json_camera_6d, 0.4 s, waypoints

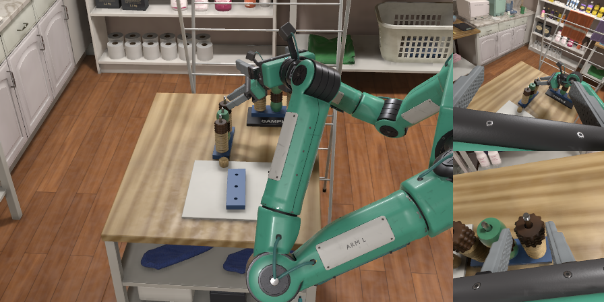R 15 -161 1961, -80 47 37, 4 -58 82, 43. L 84 -200 1313, -40 -34 85, 91 -28 31, 110. Base. Camera 1135, -3 -82 -58
{"right": {"position": [0.015, -0.161, 1.961], "rotation": [-0.603, -0.664, -0.442, 0.039, -0.578, 0.815], "gripper": 0.043}, "left": {"position": [0.084, -0.200, 1.313], "rotation": [-0.136, -0.898, -0.419, 0.906, -0.284, 0.314], "gripper": 0.110}, "base": [0.000, 0.000, 0.000]}

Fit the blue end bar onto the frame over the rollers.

{"right": {"position": [0.054, -0.166, 1.907], "rotation": [-0.689, -0.521, -0.503, -0.160, -0.568, 0.807], "gripper": 0.075}, "left": {"position": [0.084, -0.200, 1.313], "rotation": [-0.136, -0.897, -0.420, 0.906, -0.284, 0.314], "gripper": 0.110}, "base": [0.000, 0.000, 0.000]}
